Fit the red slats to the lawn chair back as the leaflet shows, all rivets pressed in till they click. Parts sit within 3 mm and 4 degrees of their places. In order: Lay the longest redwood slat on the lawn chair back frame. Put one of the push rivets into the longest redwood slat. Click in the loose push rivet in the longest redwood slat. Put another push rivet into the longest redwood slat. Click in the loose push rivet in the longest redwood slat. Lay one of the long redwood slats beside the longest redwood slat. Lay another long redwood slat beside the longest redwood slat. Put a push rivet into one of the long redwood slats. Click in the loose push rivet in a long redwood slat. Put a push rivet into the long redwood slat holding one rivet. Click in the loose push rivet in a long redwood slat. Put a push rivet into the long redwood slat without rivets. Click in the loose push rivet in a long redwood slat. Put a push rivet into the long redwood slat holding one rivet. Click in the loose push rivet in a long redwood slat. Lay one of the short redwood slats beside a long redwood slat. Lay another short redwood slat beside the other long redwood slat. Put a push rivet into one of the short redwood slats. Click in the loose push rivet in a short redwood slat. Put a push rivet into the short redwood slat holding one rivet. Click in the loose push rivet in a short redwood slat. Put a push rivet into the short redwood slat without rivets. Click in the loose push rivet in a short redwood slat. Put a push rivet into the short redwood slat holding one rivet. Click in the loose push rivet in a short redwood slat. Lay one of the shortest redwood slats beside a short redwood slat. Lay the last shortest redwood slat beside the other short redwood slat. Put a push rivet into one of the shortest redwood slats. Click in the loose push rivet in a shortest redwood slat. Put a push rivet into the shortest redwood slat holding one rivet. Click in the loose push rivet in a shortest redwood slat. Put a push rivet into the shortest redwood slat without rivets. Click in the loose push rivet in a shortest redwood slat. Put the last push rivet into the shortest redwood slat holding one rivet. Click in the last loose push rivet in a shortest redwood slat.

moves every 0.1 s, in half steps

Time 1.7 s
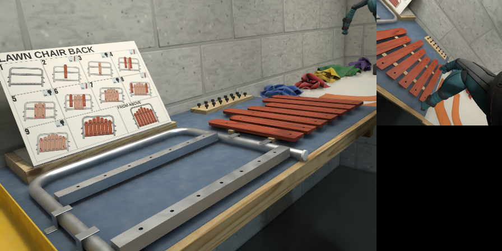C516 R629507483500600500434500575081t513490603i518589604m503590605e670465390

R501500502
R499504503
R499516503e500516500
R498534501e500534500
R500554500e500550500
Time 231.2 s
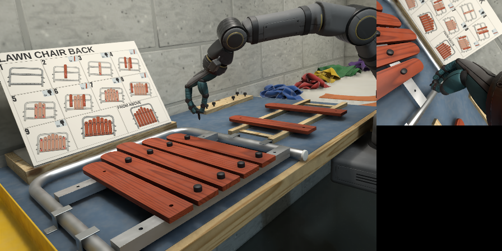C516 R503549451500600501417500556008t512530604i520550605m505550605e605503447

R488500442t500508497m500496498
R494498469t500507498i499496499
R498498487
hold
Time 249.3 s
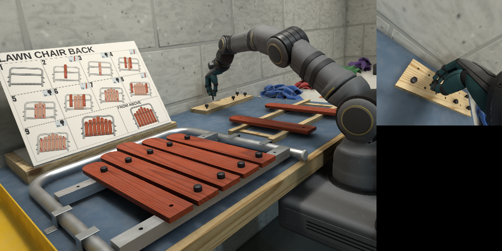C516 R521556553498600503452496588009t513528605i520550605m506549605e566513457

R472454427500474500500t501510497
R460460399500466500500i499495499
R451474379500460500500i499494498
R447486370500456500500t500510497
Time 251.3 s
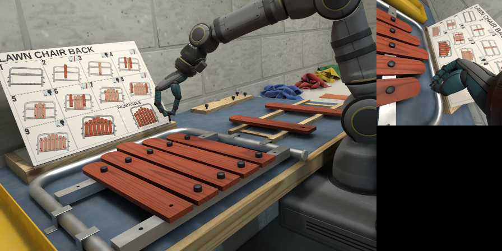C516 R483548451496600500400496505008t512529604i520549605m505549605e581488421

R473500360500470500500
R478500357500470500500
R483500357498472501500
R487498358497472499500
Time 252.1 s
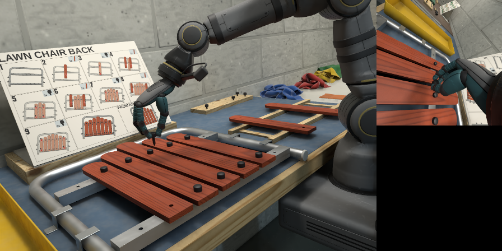C516 R477548404497600500404497474008t513529604i520549605m505549605e580488415

R515500360498478501500
R521498359498480501500
R526500361500480500500
R531502361500482500500
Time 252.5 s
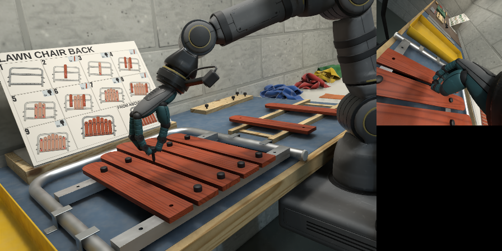C516 R480549381497600499407497463008t513529604i520549605m505549605e580488412

R535508370500484500500
R537514383498486501500
R532522409498488501500
R524524440
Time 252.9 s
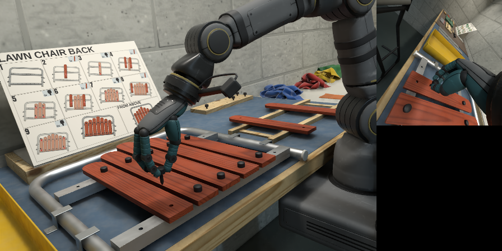C516 R486551361497600499411497455008t513529604i520549605m505549605e579489409

R513520467
hold
hold
hold
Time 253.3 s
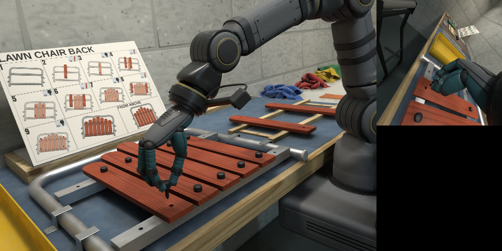C516 R487553357496600499411496454008t513529604i520549605m505549605e578489408

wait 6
R502498504
hold
hold
hold
hold
R502504504
R503508505499500498500
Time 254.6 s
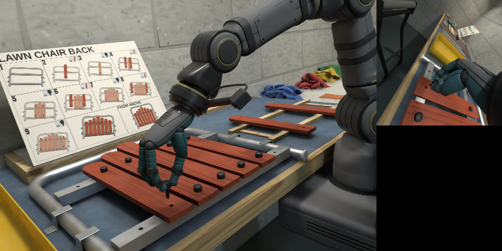C516 R487554357496600498411496454008t513529604i520549605m505549605e578489408

R504512505
R504512505
R504512503
R502512504
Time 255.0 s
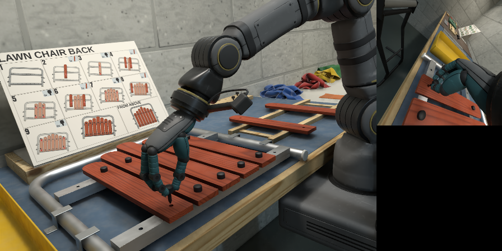C516 R488556357497600498411497454008t513529604i520549605m505549605e578489409

R501514502
R501514502
R501514502
R501514502t500510497m500494497
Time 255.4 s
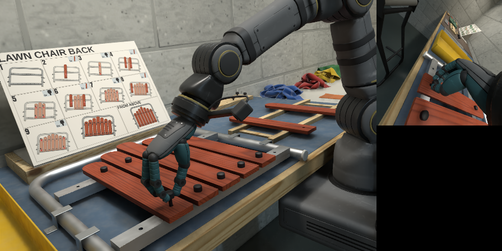C516 R488558357497600498411497454008t513529604i520549605m505549605e577489408

R501514502
R501512502
R502510504
hold
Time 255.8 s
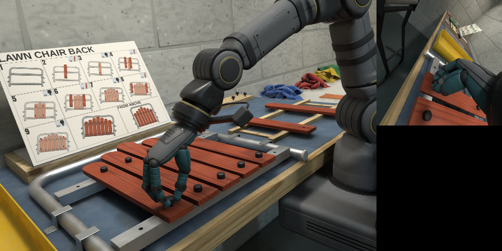C516 R488561357497600498411497454008t512529604i520549605m505549605e576489408

hold
hold
R499496503501500502500t500509498i499496499m500495498
Rt500504499i500498499m500498499
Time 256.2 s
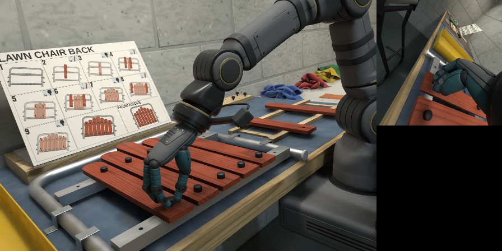C516 R488561357497600498411497454008t512528604i520549605m506549605e576489408

R501494502t500500499i500501500m500501500
R501492502t500499500
R500484500503500496500t500498500i500502500m500502500
R497478499504500494500t500498500i500502500m500502500
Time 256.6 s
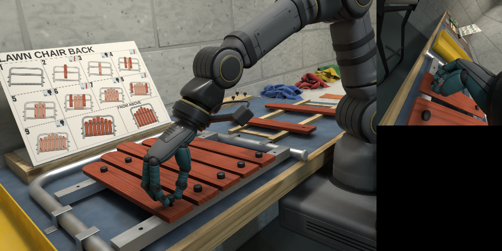C516 R488559357497600499411497454012t512526604i520551605m505551605e577489408

R497480499t500497500i500503500m500503500
Rt500498500i500503500m500504500
hold
Ri500502500
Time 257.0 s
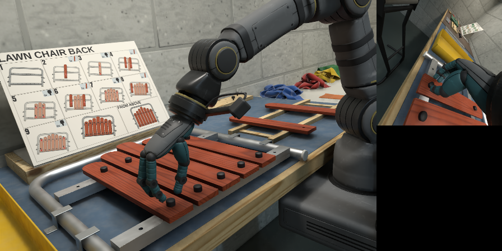C516 R488557357499600500411500454018t512524604i520555605m506555605e576489408

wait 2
R501498502499500498500t501505500i500496500m500495500
R502500504
Ri500496500m500495500
R500504504t500504500i500496500m500495500
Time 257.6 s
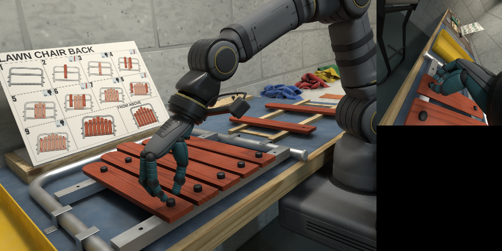C516 R488557357500600500411500454010t513529604i520551605m506551605e576489408

R499504503t500503500i500496500m500495500
R499508503t500503500i500496500m500495500
R501510502t500504500i500495500m500495500
R501510502t500504500i500495500m500496500
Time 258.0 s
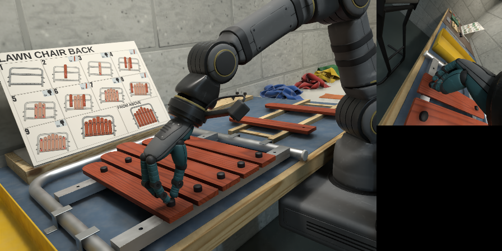C516 R487558357500600500411500454002t513532604i520547605m506545605e575490408

R502512504t500504500i500495500m500497500
R504516503t500502500i499499500m500499500
R504520503t500506498i499498499m499496499
R504524503t501511496i499496498m499494497
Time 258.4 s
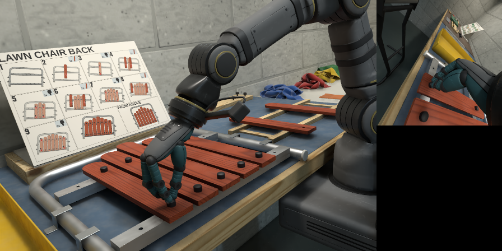C516 R487559357499600500411499454000t513533605i520543605m505544605e575490408

R499500503500500500500t501512495i499495498m499493497
R501500502499500498500
hold
hold
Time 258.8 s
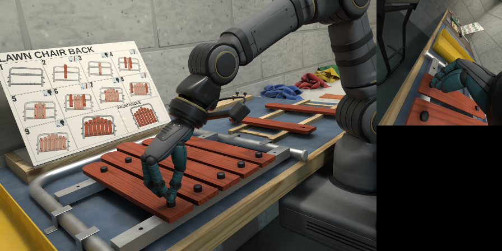C516 R488559357500600500411500454000t513535604i520541605m505540604e575490408

R499498503500500500500
Rt501510497
hold
R501496502t501509497i499497499
R501490502t500502499i499500500m500499500
R501488502499500498500t500502499
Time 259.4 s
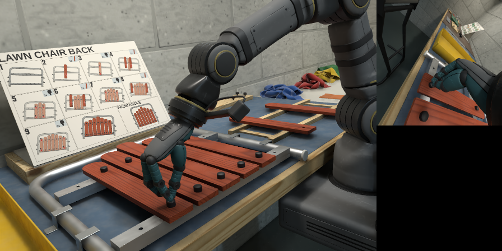C516 R487558357500600500411500454000t513536604i520542605m505540604e576490408

Ri500499500
hold
R501498502500500500500
hold
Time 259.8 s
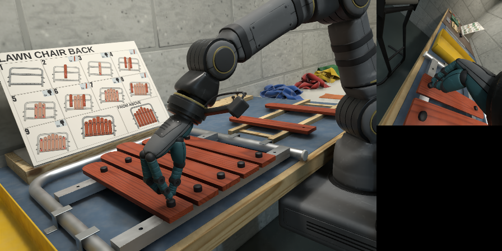C516 R487557357501600500411500454000t513535604i520542605m505541605e576490408

hold
R500488509t500502500i500500499m501500500
R497478517t500493501i501509501m501510501
R491464542t500479501i501523501m501524502
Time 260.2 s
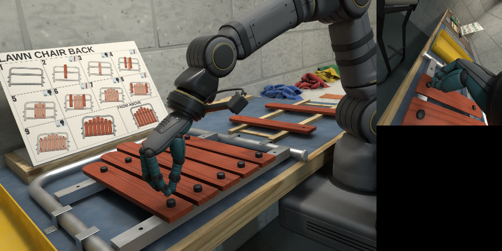C516 R487556358501600500411500454001t513532605i521546606m506546605e576489408

R482458569500498500500t500471500i501525501m501527501
R476458602i500521499m499518499
R474466626500496500500t500487499i499513499m499513499
R476478640500496500500m499507499
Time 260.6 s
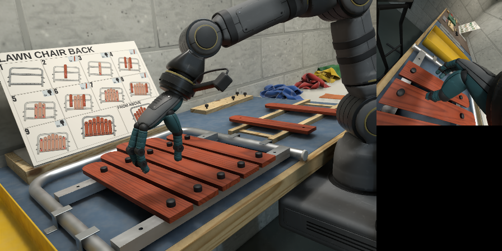C516 R484549374500600500412500452051t513507605i521571606m505570606e578488411

R480486647500496500500
R488494650500496500500
R495496651500496500500
R506498650500496500500
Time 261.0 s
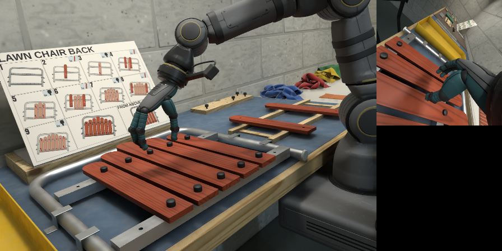C516 R481548398500600500413500450055t513506604i520573605m505573605e580488415

R514498649500494500500
R526500647
R536500645500494500500
R549500643500494500500
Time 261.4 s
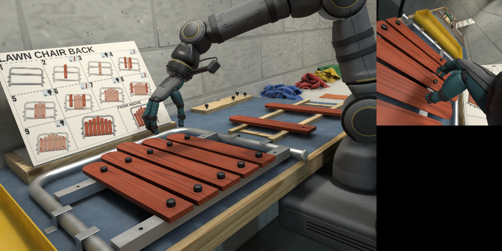C516 R485548421500600500415500448055t513506604i520573605m505573605e581488419

R557498637500494500500
R569498631500494500500
R579500626
R588500619502494499500
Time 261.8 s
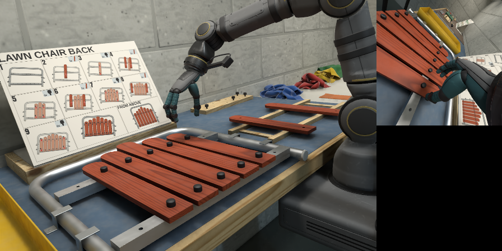C516 R497548442500600500416499445055t513506604i520573605m505573605e583488421

R597500613
R604498605502494499500
R608500601499494498500
R615500596499494498500
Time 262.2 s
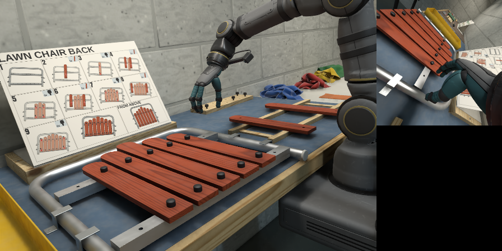C516 R513548459499600500418500442055t513506604i520573605m505573605e587487422

R618500592499494498500
R622500588
R624500582501494497500
R627500579501494497500
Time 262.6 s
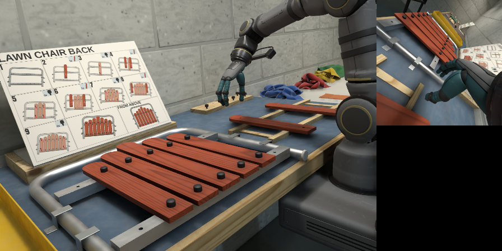C516 R530548472499600500420499440055t513506604i520573605m505573605e589487424

R628500576
R629500575499494498500
R630502573
R630502573500494500500
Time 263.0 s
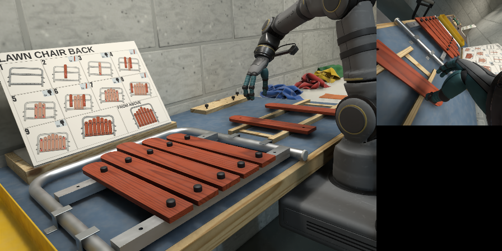C516 R554548485500600500422500438055t513506604i520573605m505573605e590488429

R629502571
R629500571502494499500
R631502570
R629512571499494498500
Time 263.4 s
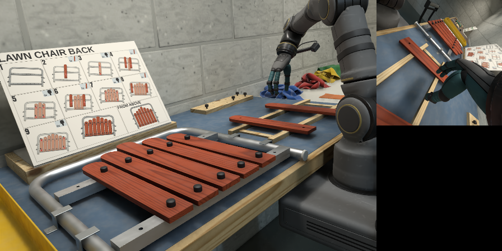C516 R575548497499600500424500435055t513506604i520573605m505573605e591491437

R624524569
R607544562499496498500
R583558549
R555558531
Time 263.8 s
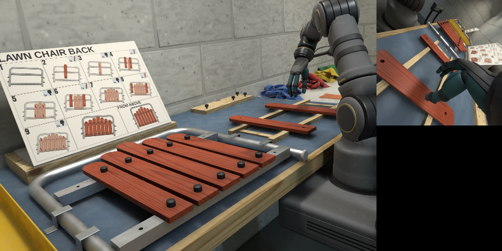C516 R592555506499600500425499434055t513506604i520573605m505573605e594497450

R528548517502498499500
R512528507
R504514503
hold
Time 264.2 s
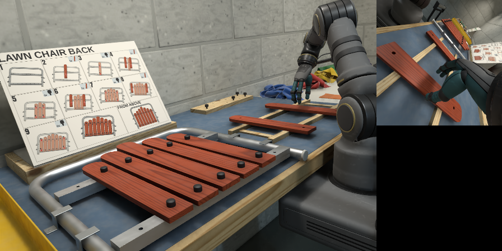C516 R595560508500600500426500433055t513506604i520573605m505573605e595499453

hold
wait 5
R497500499
hold
hold
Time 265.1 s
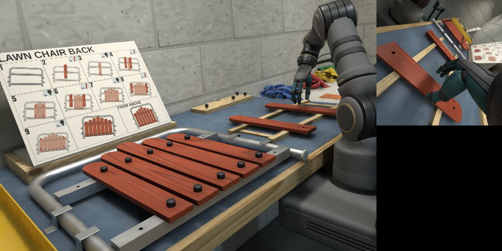C516 R594560508500600500426500433055t513506604i520573605m505573605e595499453

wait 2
R500510500
R499522498499500498500
R499532498e491506509
R499534498
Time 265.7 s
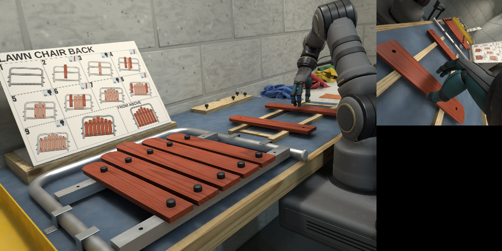C516 R594562507500600500426500433055t513506604i520573605m505573605e594499453

R500528500
R500522500
hold
hold
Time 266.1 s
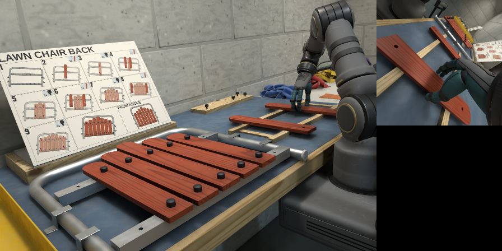C516 R594567507500600500426500433055t513506604i520573605m505573605e593500454

hold
hold
Rt500507500i500495500m500494500
Rt500512500i500489500m500489500
Ri500489500m500489500
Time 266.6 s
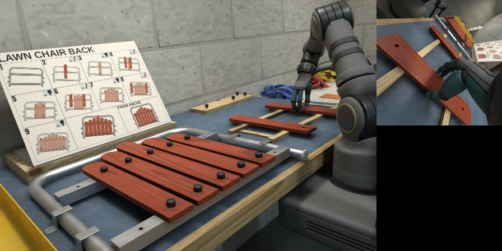C516 R594567507500600500426500433046t513509605i521568606m505568606e593500454

Rt500502500i499501500m500500499
Rt501509499i499501500m500500499
Rt501515498i499498499m500497498
R498494501i500495499m500495499
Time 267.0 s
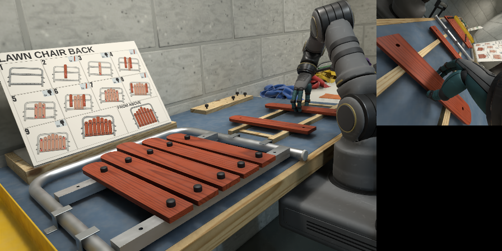C516 R594567507500600500426500433046t513512604i520570605m505570605e593500454

R498484501t500513498i500492499m500491498
R498468501t500513498
R500454500m500491499
R500452500
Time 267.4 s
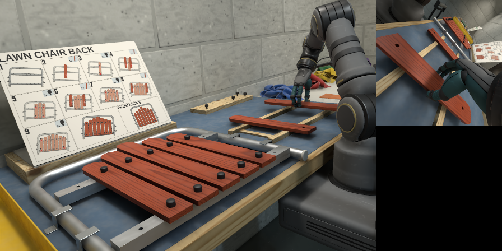C516 R594562507500600500426500433045t513511604i520569605m505569605e593499453

hold
hold
hold
R501498502
hold
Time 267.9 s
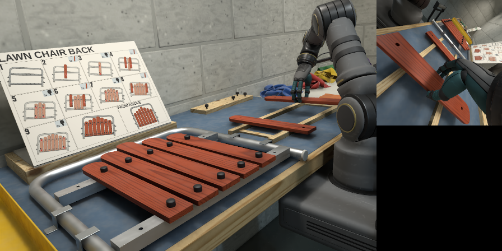C516 R594559507500600500426500433045t513511604i520569605m505569605e594499452

hold
R496488500
R490476498
R470458492
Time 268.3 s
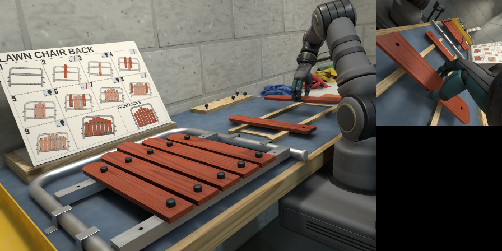C516 R594558507500600500426500433045t513511604i520569605m505569605e594499452

R446446484
R414448473
R389456462
R374474454501500497500
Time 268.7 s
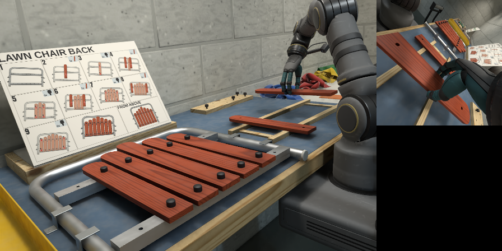C516 R585551505501600500426501433045t513511604i520569605m505569605e591495447

R368486446
R369494439
R370498432502498499500
R373498426
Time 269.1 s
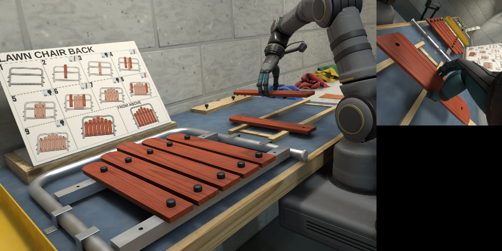C516 R564549496502600501426502433045t513511604i520569605m505569605e588491437

R376498422502498499500
R381498418502500499500
R383498414502500499500
R387498408502500499500
